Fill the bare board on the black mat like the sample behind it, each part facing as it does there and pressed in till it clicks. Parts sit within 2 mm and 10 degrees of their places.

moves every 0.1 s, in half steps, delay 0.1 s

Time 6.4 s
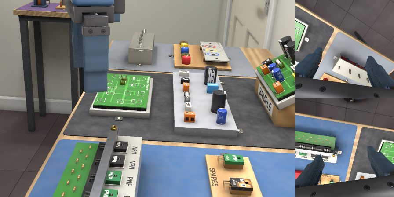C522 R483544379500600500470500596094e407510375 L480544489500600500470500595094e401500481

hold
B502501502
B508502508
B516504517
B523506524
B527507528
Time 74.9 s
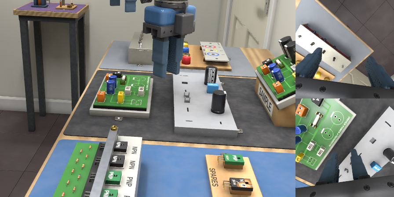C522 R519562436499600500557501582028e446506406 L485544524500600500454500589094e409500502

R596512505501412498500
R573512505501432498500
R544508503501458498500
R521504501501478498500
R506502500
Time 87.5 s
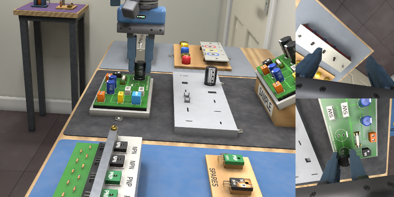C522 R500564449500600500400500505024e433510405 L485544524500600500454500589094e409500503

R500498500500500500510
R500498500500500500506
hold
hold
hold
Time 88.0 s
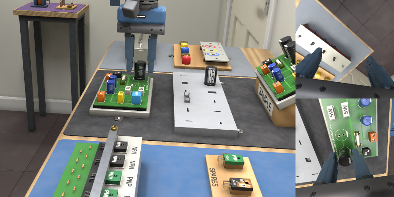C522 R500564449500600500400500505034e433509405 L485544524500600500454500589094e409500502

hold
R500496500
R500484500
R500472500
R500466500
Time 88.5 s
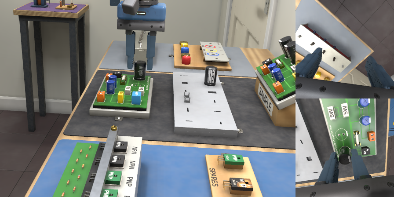C522 R500562449500600500400500505030e433509405 L485544524500600500454500589094e409500502

R503466499
R515478499
R532494499500500500507
R564502500
R593504502
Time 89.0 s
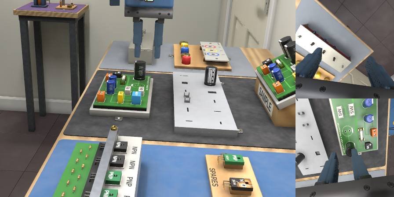C522 R505556449500600500400500505030e436509407 L485544524500600500454500589094e409500502

R610508502
R613510500
R598508499
R575508499
R545506499
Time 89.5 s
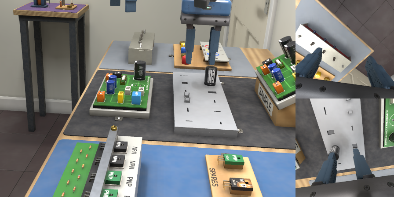C522 R533559449500600500400500505037e459499415 L485544524500600500454500589094e409500502

R522504499
R506502500
hold
hold
R500500500
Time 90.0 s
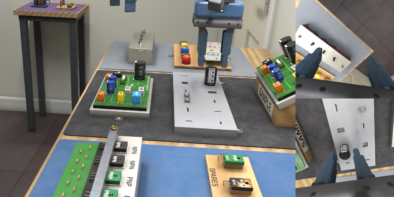C522 R538560449500600500400500505037e465494416 L485544524500600500454500589094e409500502

R500502500
R500514500
R500526500
R500526500
R500520500
R498510499
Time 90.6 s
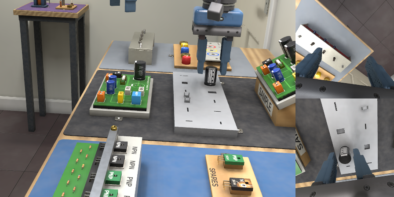C522 R538565449500600500400500505037e466494417 L485544524500600500454500589094e409500502

R498502499
hold
R500500500500500500463
hold
hold
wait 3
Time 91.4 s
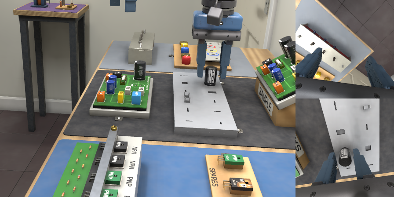C522 R538566449500600500400500505037e466494417 L485544524500600500454500589094e409500502

hold
hold
hold
hold
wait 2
R498490499
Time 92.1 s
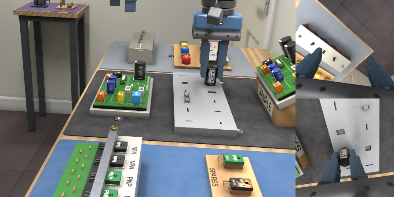C522 R538566449500600500400500505023e466494417 L485544524500600500454500589094e409500502

R496480499500502500500
R489472496500512500500
R475466493500528500500
R451470489499556502500
R430478481499580502500
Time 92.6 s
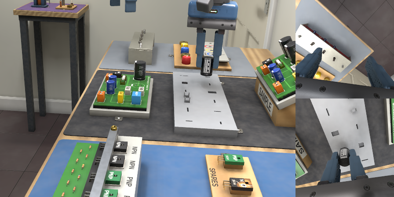C522 R532559448500600500404500529023e459499414 L485544524500600500454500589094e409500502

R416488478500596500500
R409496475500606500500
R409500475499608502500
R413502477501602503500
R426502482500586500500
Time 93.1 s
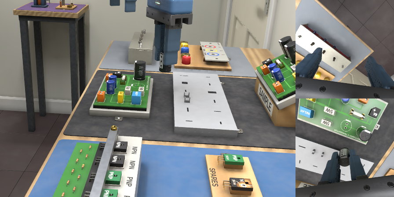C522 R508557441500600500469500595023e437508405 L485544524500600500454500589094e409500502

R442502485500568500500
R465508491499542502500
R484518496499520502500
R496522499500508500500
R498520499
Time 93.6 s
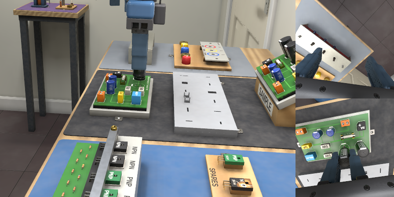C522 R499560439500600500505500600023e429510401 L485544524500600500454500589094e409500502

R498510499
R500502500
hold
hold
R500506500
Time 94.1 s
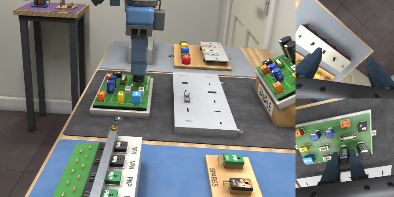C522 R499562439500600500505500600023e429510401 L485544524500600500454500589094e409500502

R501512498
R499514497
R498514499
R500520500
R500528500
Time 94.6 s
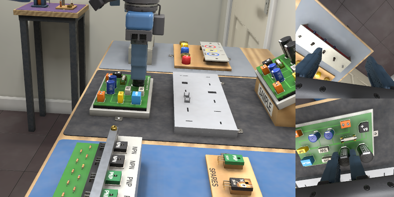C522 R499564439500600500505500600023e429510401 L485544524500600500454500589094e409500502

R500516500
R500502500
R500498500
hold
hold
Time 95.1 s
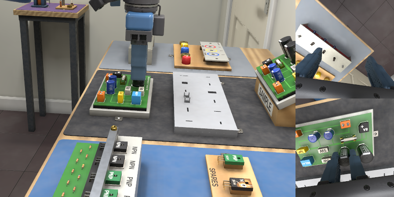C522 R499564439500600500505500600023e428511401 L486545524500600500454500589094e409500502

hold
R500498500500500500510
R500498500500500500507
hold
hold
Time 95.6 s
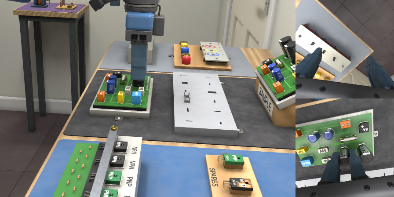C522 R499564439500600500505500600024e429510401 L485544524500600500454500589094e409500502

hold
hold
R500494500
R500470500
R497444501500500500540
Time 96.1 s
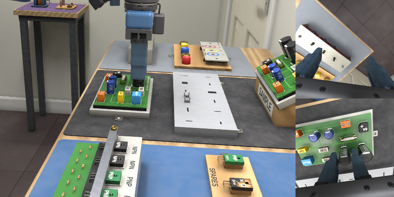C522 R499561439500600500505500600030e429510401 L485544524500600500454500589094e409500502

R487434512500500500540
R479438522500500500540
R478462524499500502540
R482488519499500502540
R490500511502500501540
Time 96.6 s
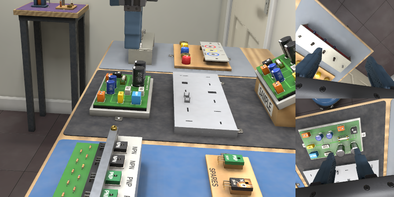C522 R495549443500600500505500600049e429510402 L485544524500600500454500589094e409500502

R497500503502500501538
hold
hold
hold
hold
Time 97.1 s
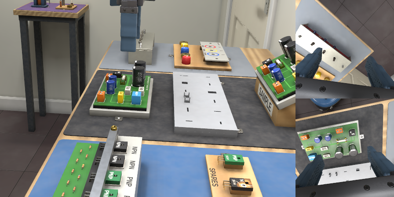C522 R494549444500600500505500600094e429510402 L485544524500600500454500589094e409500502

hold
hold
hold
hold
hold
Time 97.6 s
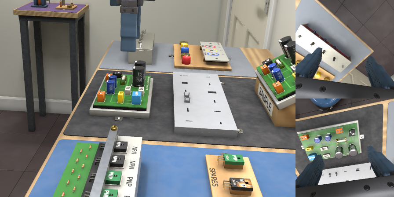C522 R494549444500600500505500600094e429510402 L485544524500600500454500589094e409500502

hold
